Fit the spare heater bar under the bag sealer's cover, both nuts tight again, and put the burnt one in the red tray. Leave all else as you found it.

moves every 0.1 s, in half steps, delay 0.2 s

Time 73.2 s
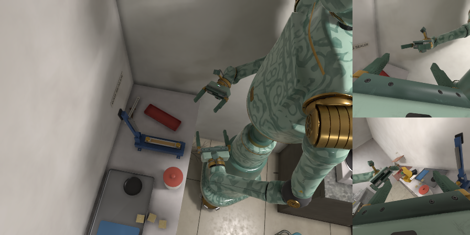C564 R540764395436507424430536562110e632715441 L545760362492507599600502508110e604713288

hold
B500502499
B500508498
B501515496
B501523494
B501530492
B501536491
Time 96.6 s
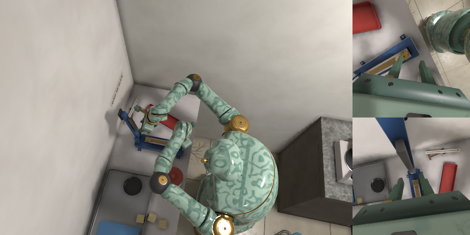C564 R461809389455589509519500598025e529780439 L515841375500600500559500419043e490773308

R476500505501500502500
R478500504
R478500504
R480502502
R480502502
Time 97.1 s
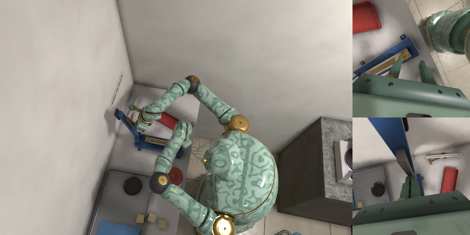C564 R454809391454588509519500598002e527781437 L515841375500600500559500419043e490773308

R482502503
R496506501498506499500
R512514499495512495505
R526526495490518493500
R534538494487522489506
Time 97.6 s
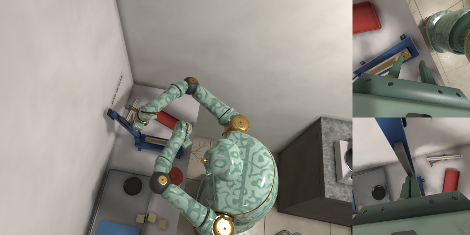C564 R450811391455589509522501598003e525781435 L515841375500600500559500419043e490773308

R540548493487524485500
R543558492486526481512
R545566491487522477500
R545570491490518472514
R541570492492510471500
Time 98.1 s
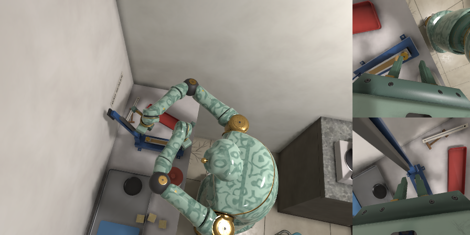C564 R460823390469595506542508590022e525787437 L515841375500600500559500419043e490773308

R533564493494504471506
R524548495495502476500
R515530496498502486500
R510514497498500494500
hold
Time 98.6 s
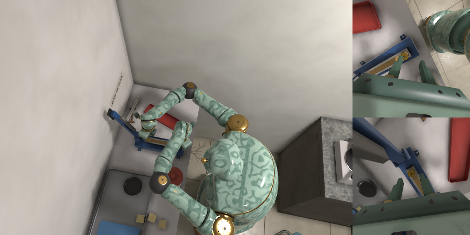C564 R468839388492600502550502587042e525795436 L515841375500600500559500419043e490773308

hold
hold
hold
R496512501 L500500500500508500500
R492526502500500500497 L497504503500516500500
R494534502 L493506506500524500500
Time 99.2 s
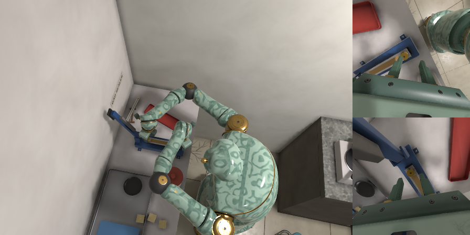C564 R469841388494600501550502587042e525796436 L515841375500600500558500419043e490773308

R496532501 L492508509500532500500
R498528501500500500497 L493508510500538500500
R500522500500508500495 L493510510500538500500
R502514499496546501500 L490512509500538500500
R501504498494588502500e501532496 L491512507500538500497
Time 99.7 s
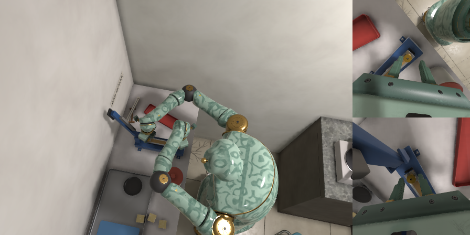C564 R468849388494600501550502587034e525800435 L513843377500600500534500406043e491774310

R502500499492608502500 L495514505500540500500
R500498500492612502500e499516496 L499518502500540500497
R500498500492614500500e499498498 L500520500500536500500
R499498498492614500500 L502518499501532502500
R502498499494612500500e499502498 L502512499501524502500
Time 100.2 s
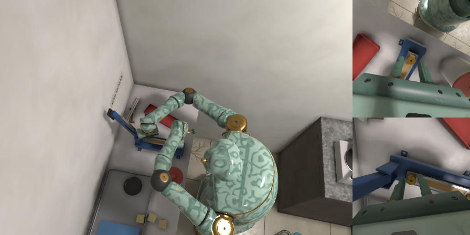C564 R468850388494600501598506520034e525806435 L511848379501600500498500400037e491776311

R502500499494612500500e498496501 L502508499500516500500
R502498499492614502500 L500504500500508500500
R502498499492608502500
R502498499494592502500
R500498500496570501500
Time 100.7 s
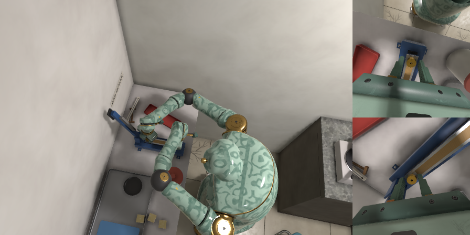C564 R468850388494600501567505426034e525807434 L511850379500600500482500402037e491777312

R500500500498540501500
hold
hold
hold
hold
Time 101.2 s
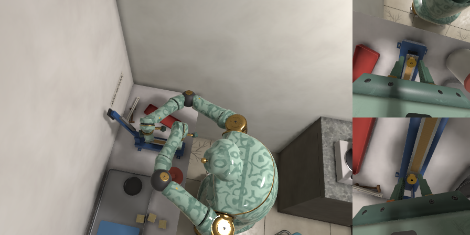C564 R468850388494600502530504405034e525811433 L511850379500600500482500402037e491777312

R502498499500492500465 L502498499500492500463
R502498499502454499500 L502498499500454500500
R500498500506414500500 L500498500500412500500
R500500500508392500500 L500500500500392500500
R500500500510386499500 L500500500500388500500
R501500502511386501500 L500500500500386500500e495516495
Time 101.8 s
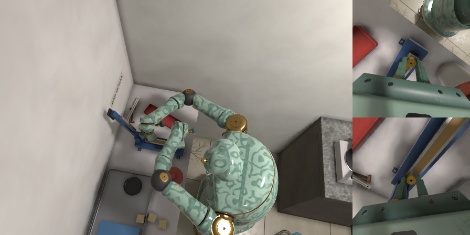C564 R468850388494600500567504426024e525809434 L511850379500600500525500403023e491778312

R501500502511386501500 L500500500500386500500
R500502500509388502500 L502500499500386500500
R500502500509388502500 L501500498500386500500
R500502500509388502500 L501500498500388500500
R500502500508390500500 L501500498500390500500
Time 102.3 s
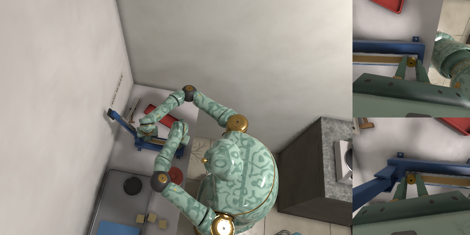C564 R468850388495600501598505520024e525801435 L511850379500600500596500473023e490781311

R500502500506406500500 L502500499500408500500
R500502500504436501510 L502500499500438500510e497514497
R500502500500506500509 L502500499500506500509
R500502500496574501500 L502500499500574500500
R502500499494608502500 L502498499500608500500
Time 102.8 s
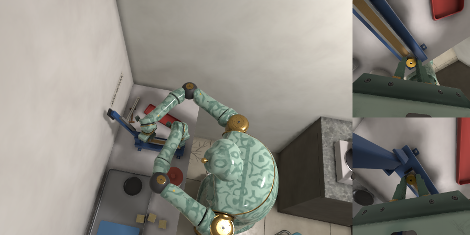C564 R468851388494600501556503583034e525795436 L511850379500600500589500546032e489785311

R502498499492614502500 L502498499500614500500
R500498500492614502500 L501500498500614500500
R500498500492614500500 L502500499502614499500
R502498499492614500500 L502498499500614500500
R502500499492614502500 L500498500500614500500e503492503
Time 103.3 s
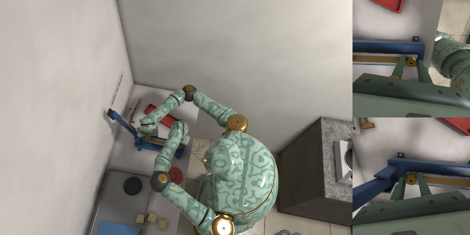C564 R468851388494600501600506500033e525800436 L511850379500600500588500453032e490781311

R502500499494612502500 L500498500500612500500
R500500500494608500500 L500500500500610500500
R499498498494592500500 L502498499500592500500
R502498499496562501467 L502498499500562500467
R502498499501492502500 L499500498500492500500
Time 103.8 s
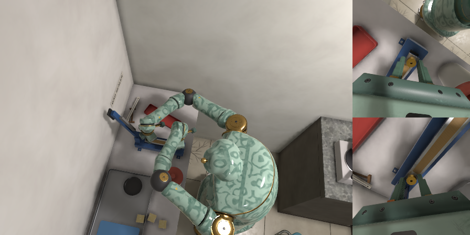C564 R468851388494600502552504415033e525808434 L511850379500600500506500400032e491778312

R500500500504426501500 L500500500500426500500
R500500500508392498500 L500500500500392500500
R500500500510384499500 L500500500500386500500e496516499
R500500500511384501500 L500500500500386500500
R500500500509388502500 L499500498500386500500
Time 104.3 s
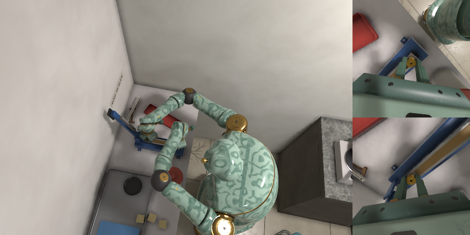C564 R468851388495600500581504441023e525806434 L511850379500600500544500410023e491778312

R500500500509386502500 L501500498500386500500
R500500500509388502500 L501500498500388500500
R500500500509388502500 L501500498500386500500
R500500500506392500500 L501500498500390500500e495522497
R500500500506408500500 L501500498500408500500
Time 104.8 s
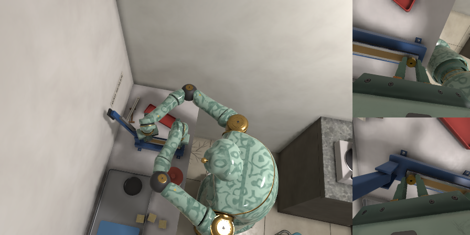C564 R468851388494600501591505541023e524798435 L511850379500600500600500493023e490781311

R500500500504438501510 L501500498500438500510
R500500500500506500500 L501500498500506500509
R500500500496574501500 L502500499500574500500
R502498499494608502500 L502498499500608500500
R502498499492614502500 L502498499500614500500
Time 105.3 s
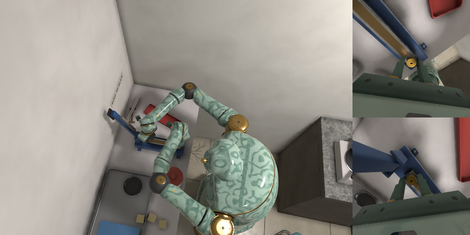C564 R468851388495600501567503574033e524795436 L511850379500600500594500534032e489785311

R502498499492614502500e501534498 L502498499500614500500
R502498499492614502500 L502498499500614500500
R500500500492614502500 L502500499500614500500
R500500500492614500500 L502500499500614500500
R502500499492612500500 L500498500500614500500
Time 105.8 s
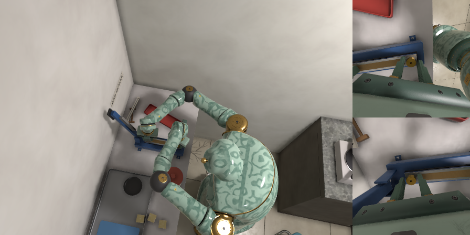C564 R468851388494600501598506479033e525802435 L511850379500600500577500436032e490780311

R501498498492608502500 L500498500500610500500
R501498498494592502500 L502498499500592500500
R502498499496562499467 L502500499500562500467
R500500500502492499500 L500500500500492500500e498508499
R500500500506426500500 L500498500500426500500
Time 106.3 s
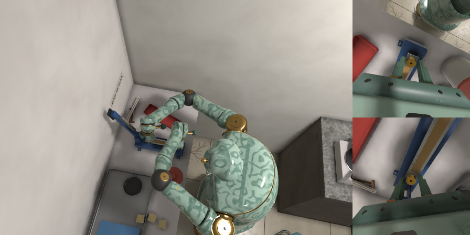C564 R468851388494600501541504409033e525809434 L511850379500600500494500400031e491777312

R500500500508392500500 L500498500500392500500
R500500500508386500500 L500498500500388500500
R500500500511388501500 L500498500500388500500
R500500500511386501500 L499498498500386500500
R500500500511386501500 L499498498500384500500
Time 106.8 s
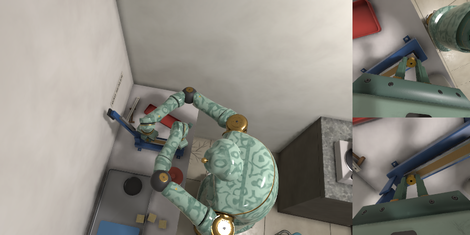C564 R468851388495600500591505459023e525805435 L511850379500600500561500421023e491779312

R500500500509386502500 L501498498500384500500
R502500499509388502500 L501498498500388500500e492522494
R502500499509390502500 L501498498500390500500
R502500499506408500500 L501498498502408499500
R502500499504430499500 L501498498502428499500
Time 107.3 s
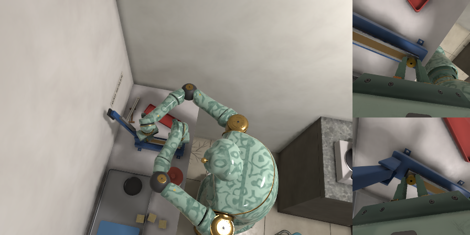C564 R468851388494600501581504558023e524797436 L511850379500600500599500513023e490782311

R502500499502460499500 L501498498500460500500
hold
hold
hold
R502500499500526500510 L501500498499524498510
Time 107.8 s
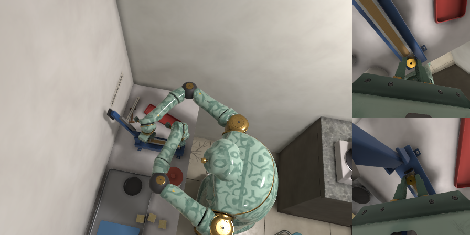C564 R468851388494600501549502587023e525794436 L511850379500600500585500553023e489785311

R502500499496570501500 L501500498499568498509
R500498500494600502500 L502500499500602500500
R500498500492612502500 L502498499500614500500
R499498498492612502500 L502498499500614500500
R500498500492612502500 L502500499500612500500
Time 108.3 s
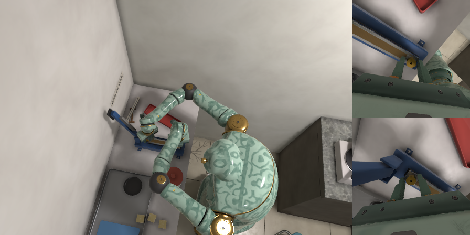C564 R468851388494600501587505549033e525797436 L511850379500600500600500503032e489783311

R500498500492612502500 L502500499500612500500
R502500499492612500500 L500500500500614500500
R502500499492614500500 L500500500500614500500
R500498500494614500500 L502500499500614500500
R500498500494602502500 L502498499500602500500
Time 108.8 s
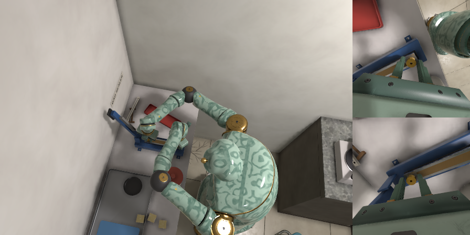C564 R468851388494600501586506450033e525804435 L511851379500600500553500415032e491779311

R501498498494582502500 L499498498500582500500
R502498499498528501467 L499500498500528500467
R502498499504456499500 L500500500500456500500
R500500500508404498500 L502500499500406500500e495516497
R500500500508386500500e499476504 L502498499500386500500
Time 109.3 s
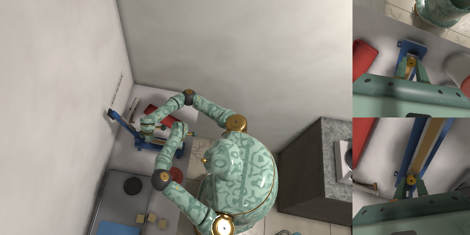C564 R468851388494600501543504410023e525809434 L511851379500600500496500400023e491777312

R500500500509384502500 L502498499500384500500
R500500500511388501500 L502498499500386500500
R500500500511386501500 L502498499500386500500
R500500500509386502500 L502498499500388500500
R500500500509386502500 L500498500500386500500
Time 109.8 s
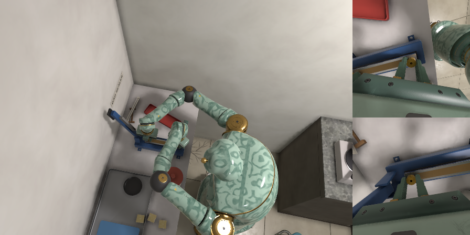C564 R468851388495600501599505489023e525802435 L511851379500600500583500444023e490780311

R500500500509386502500 L500498500500386500500
R500500500507398502500 L500498500500398500500
R500500500504418501500 L500498500500418500500
R500500500502472501510 L500498500500470500510
R500500500496544501500 L500500500500544500500
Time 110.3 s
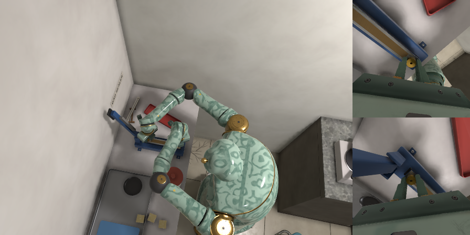C564 R468851388494600501563503577023e524795436 L511851379500600500593500538023e489783311

R502498499494594502500 L502500499500594500500e502492501
R502498499492612502500 L502500499500612500500
R501498498492614502500 L502498499500614500500
R500498500492614502500 L502498499500614500500
R500498500492612502500 L502500499500612500500
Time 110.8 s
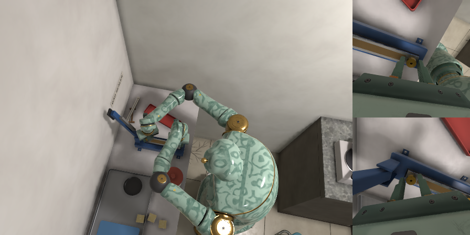C564 R468851388494600501595506531033e525798436 L511851379500600500598500482033e490782311

R500500500492614500500 L501500498500614500500
R500500500492614500500 L500498500500614500500
R502498499492614500500 L500498500500614500500
R502498499494602502500 L500498500500604500500
R502498499496582501500 L502500499500582500500
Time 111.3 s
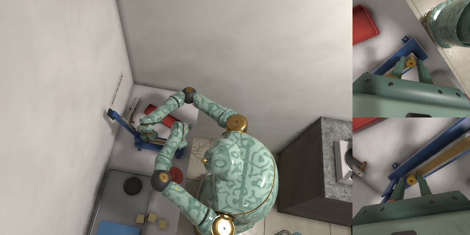C564 R468851388494600501574505433033e525805435 L511851379500600500534500406033e491778312

R501500498498530501467 L502500499500528500467
R500498500502454499500 L502498499500456500500e495510497
R500498500506404498500 L500498500500406500500
R502498499508388500500 L500498500500388500500
R502498499511386501500 L500498500500386500500
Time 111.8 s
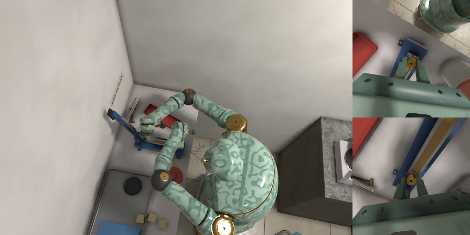C564 R468851388494600501559504419023e525808434 L511851379500600500514500401023e491777312

R502498499511386501500 L500498500500386500500
R500498500511386501500 L500498500500386500500
R500498500509386502500 L500498500500386500500
R500498500509386502500 L500498500500386500500
R500498500509386502500 L500498500500386500500e495520495
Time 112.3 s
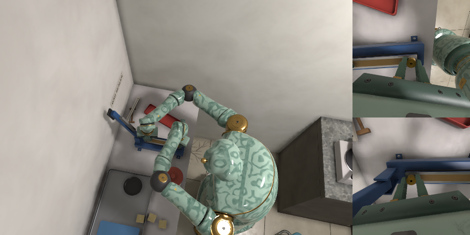C564 R468851388495600501599505510023e525800435 L511851379500600500593500463023e490780311

R500498500508398500500 L499498498500398500500
R500498500506418500500 L499498498500418500500
R500498500502472501510 L502498499500472500510
R500498500496544501500 L502498499500544500500
R502498499492596502500 L502498499500596500500
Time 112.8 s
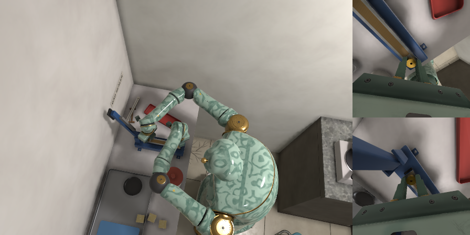C564 R468851388494600502556502583023e524794436 L511851379500600500588500547023e489784311

R502500499492612502500 L502498499500612500500
R502498499494612502500e501534498 L502498499500614500500
R500498500492612500500 L501500498500612500500
R500500500492614500500 L499500498500612500500
R502500499492612502500 L500498500500612500500
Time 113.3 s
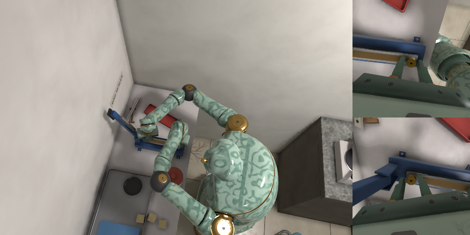C564 R468850388494600501599506510033e525799436 L511850379500600500592500462033e490781311

R501500498494612502500 L502498499500614500500
R502498499492612500500 L502500499500614500500
R500498500492604500500 L502500499500604500500
R500500500494584502500 L500498500500584500500
R502500499500528500467 L502498499500530500467
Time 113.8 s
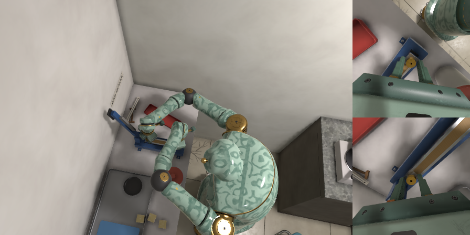C564 R468850388494600501560504420033e525807434 L511851379500600500515500401033e491777312

R502498499504454499500 L500498500500454500500e495512497
R500498500506406500500 L502498499500404500500
R500498500508388500500 L502498499500386500500
R500498500511386501500 L502498499500386500500
R500498500511384501500 L502498499500386500500
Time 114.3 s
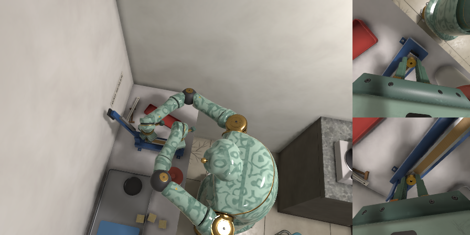C564 R468851388494600500574504432023e525807434 L511850379500600500534500406023e491778312

R500498500511386501500 L502498499500388500500
R500498500509386504500 L500498500500386500500
R500498500509388502500 L500498500500386500500
R502498499509386502500 L500498500502384499500
R502498499507396502500 L500498500502396499500
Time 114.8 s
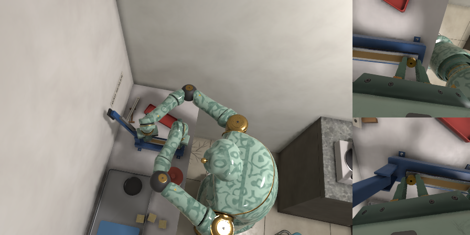C564 R468851388495600501595504530024e524799435 L511850379500600500598500482023e490781311

R502498499504416501500 L500498500500416500500
R502498499504446499500 L500498500500446500500e497514497
R502498499502476499500 L500498500500476500500
hold
hold
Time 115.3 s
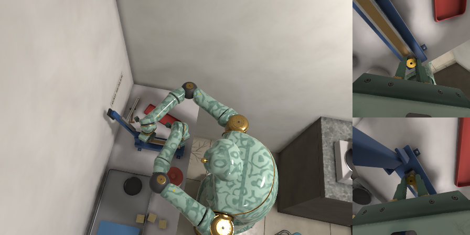C564 R468851388494600501550502587023e525794436 L511850379500600500585500553023e489784311

R502498499500510500510 L500498500500508500510
R502498499498548501500 L500498500500546500500
R500498500494588502500 L500498500500590500500
R500498500492608502500 L502500499500610500500
R500498500492612500500 L501500498500612500500
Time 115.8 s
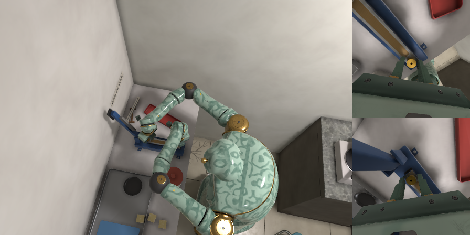C564 R468851388494600502568503573033e525794436 L511850379500600500594500533033e489784311

R502500499492612500500 L502500499500614500500
R502500499492612502500 L502500499500614500500
R502498499492614502500 L502498499500614500500
R500498500492612500500 L502498499500612500500
R500500500492614500500 L501498498500614500500
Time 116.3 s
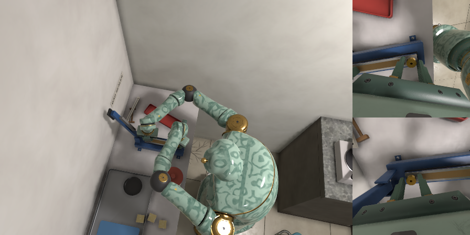C564 R468851388494600501598507479033e525801436 L511850379500600500577500436033e490779311

R502500499494610500500 L500498500500610500500
R501498498494592502500 L500498500500592500500
R499498498496562501467 L502500499500562500467
R502500499502492499500 L502500499500494500500e498506499
R502498499506424498500 L502498499500426500500e495514497
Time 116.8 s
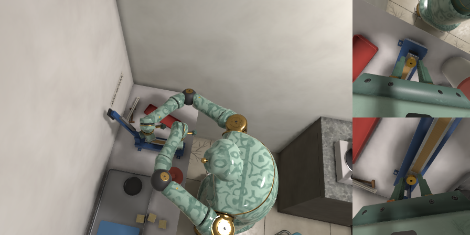C564 R468850388494600501541504409033e525808434 L511850379500600500494500400031e491776312

R502498499508392500500 L502498499500392500500
R502498499508386500500 L502498499500384500500
R500498500511386501500 L500498500500386500500
R500498500511386501500 L500498500500386500500
R500498500509386502500 L500498500500386500500
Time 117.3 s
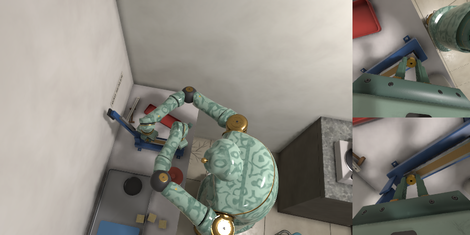C564 R468851388495600500591505459024e525803435 L511850379500600500562500421023e491779311

R500498500507386502500 L500498500500386500500
R500498500507386502500 L500498500500386500500
R500498500509390502500 L500498500500390500500
R500498500508408500500 L500498500500408500500
R500498500504438499510 L500498500502438499510
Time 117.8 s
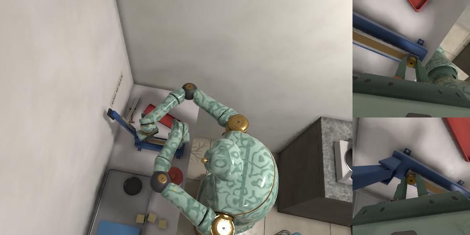C564 R468850388494600501581504559024e525796436 L511850379500600500599500513023e490781311

R500498500500508500509 L500498500502506499500
R500498500496574501500 L501500498500574500500
R502500499492606502500 L504500499498606501500e502492501
R502500499492614502500 L502498499500614500500
R502500499492614500500 L502498499500614500500
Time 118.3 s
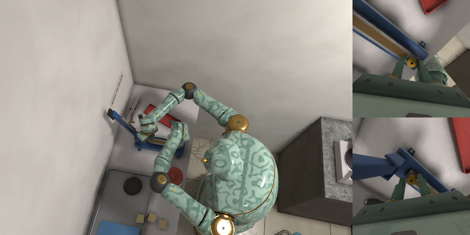C564 R468850388494600501581504559033e524795436 L511850379500600500599500514033e490782311

R500498500492612502500 L502500499500614500500
R502498499494614502500 L502500499500614500500
R502498499494614500500 L500498500500612500500
R500498500492614500500e500534492 L500498500500614500500
R500500500492610502500 L502500499500610500500
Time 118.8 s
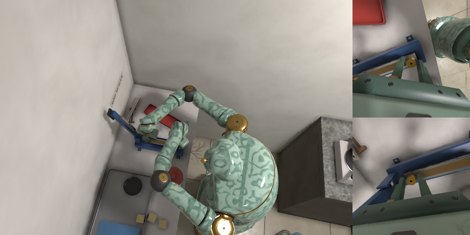C564 R468850388494600502591506459033e525801435 L511850379500600500562500421033e491779311

R502500499494592502500 L502500499500592500500
R501498498496562501467 L501498498500562500467
R501498498500492500500 L499498498500494500500
R500498500506426498500 L500498500500426500500
R500500500508392500500 L500498500500392500500
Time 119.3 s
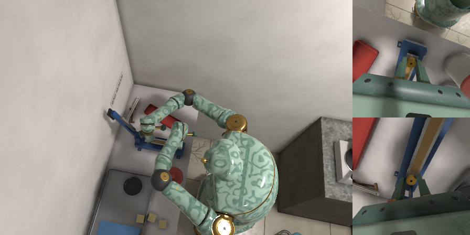C564 R468850388494600501538504407024e525808434 L511850379500600500490500400023e491776312

R500500500508386500500 L500498500500386500500e496514499
R500500500509386502500 L500498500500386500500
R500500500511384501500 L499498498500386500500
R500500500509386502500 L499498498500388500500
R500500500509388502500 L499498498500386500500
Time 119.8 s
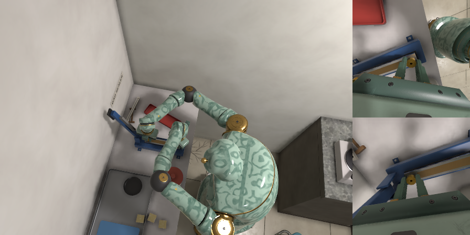C564 R468850388495600500598505479023e525802435 L511850379500600500577500436023e491779311

R500500500509386502500 L499498498500384500500
R500500500508390500500 L499498498500390500500e495518497
R500500500506408500500 L501498498500408500500
R500500500504438499510 L501498498500438500510
R500498500500506500500 L501498498500506500500
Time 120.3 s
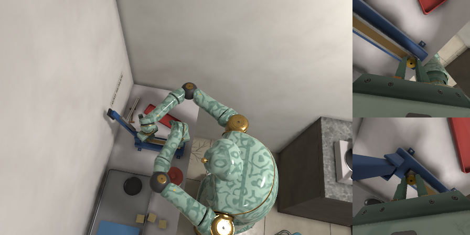C564 R468850388494600501569503572023e524795436 L511850379500600500595500531023e490782311

R502498499496574501500 L502498499500574500500
R502498499492608502500 L502500499500608500500
R500498500492612502500 L502500499500612500500
R500500500492614502500 L502498499500614500500
R502498499492614502500 L500498500500616500500
